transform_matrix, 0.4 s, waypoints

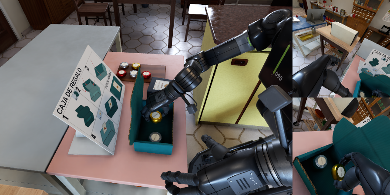R 483 -49 106, 4 -18 -98, 98 20 0, 49, tips 15 14 125, 23 78 125, 6 77 125, -10 43 56, -22 42 51. L 440 248 336, 33 -65 -68, -76 -61 21, 96, tips 15 12 123, 21 -106 124, 4 -106 125, -13 -107 122, -28 -104 102. Base. Camera 523 415 687, -1 -70 -71, -100 3 -2
right matrix: -0.197 0.980 0.039 0.483 0.962 0.201 -0.185 -0.049 -0.189 0.002 -0.982 0.106; gripper: 0.049; thumb: 0.015 0.014 0.125; index: 0.023 0.078 0.125; middle: 0.006 0.077 0.125; ring: -0.010 0.043 0.056; little: -0.022 0.042 0.051
left matrix: 0.553 -0.764 0.333 0.440 -0.450 -0.610 -0.652 0.248 0.701 0.210 -0.681 0.336; gripper: 0.096; thumb: 0.015 0.012 0.123; index: 0.021 -0.106 0.124; middle: 0.004 -0.106 0.125; ring: -0.013 -0.107 0.122; little: -0.028 -0.104 0.102
base: 0.000 0.000 0.000

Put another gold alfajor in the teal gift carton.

right matrix: -0.197 0.980 0.040 0.486 0.962 0.201 -0.187 -0.049 -0.191 0.002 -0.982 0.075; gripper: 0.034; thumb: 0.015 0.029 0.123; index: 0.023 0.071 0.125; middle: 0.006 0.069 0.123; little: -0.021 0.041 0.051
left matrix: 0.552 -0.764 0.333 0.440 -0.451 -0.610 -0.652 0.248 0.701 0.210 -0.681 0.336
